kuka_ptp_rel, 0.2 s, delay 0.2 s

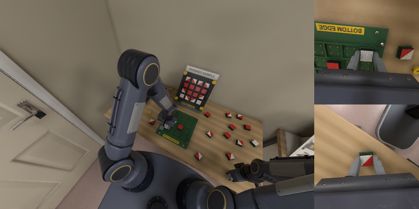R joints 10 21 -29 142 -39 10 -27, 233 -328 850, 0 0 -100, -48 88 0, 31. L joints -31 45 -17 119 -16 25 25, 375 93 853, 0 0 -100, 14 99 0, 34. Torso joints 541. Base. Camera 42 26 1546, 56 22 -80, 37 -93 0

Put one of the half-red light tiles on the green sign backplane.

R: PTP_REL {A1 -11.84, A2 -0.22, A3 1.60, A4 0.17, A5 1.13, A6 4.39, A7 15.78}
R: GRIP(28.3)
L: PTP_REL {A1 -0.42, A2 -1.95, A3 0.08, A4 -0.03, A5 0.12, A6 2.05, A7 -0.21}
